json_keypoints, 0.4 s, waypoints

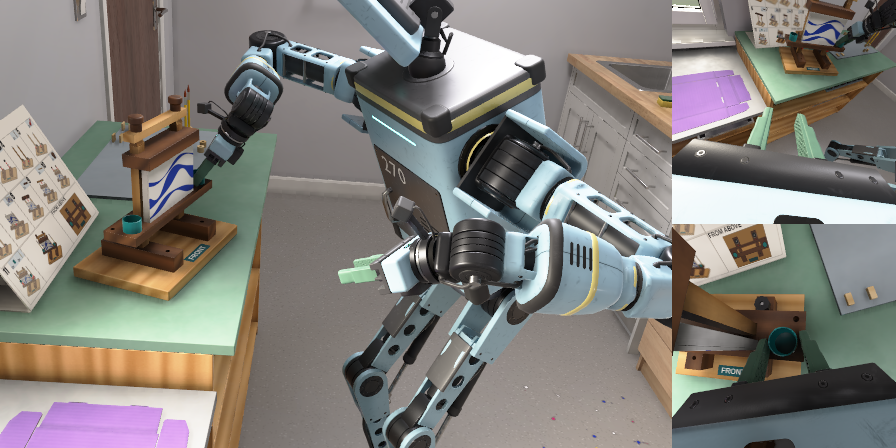R 456 -328 145, 50 -27 -82, -47 -88 0, 43. L 390 313 249, 43 -75 -49, -87 -50 0, 32. Base. Camera 830 1068 765, -42 -79 -45, -90 43 8
{"right": {"points": [395.4, -295.6, 243.6, 470.5, -300.2, 145.0, 441.1, -355.6, 145.2]}, "left": {"points": [338.3, 403.3, 307.8, 367.8, 299.9, 248.6, 412.7, 325.8, 248.5]}, "base": [0.0, 0.0, 0.000]}

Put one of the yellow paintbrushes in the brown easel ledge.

{"right": {"points": [380.7, -291.3, 268.8, 455.8, -296.2, 170.2, 426.2, -351.4, 170.3]}, "base": [0.0, -0.1, 0.000]}
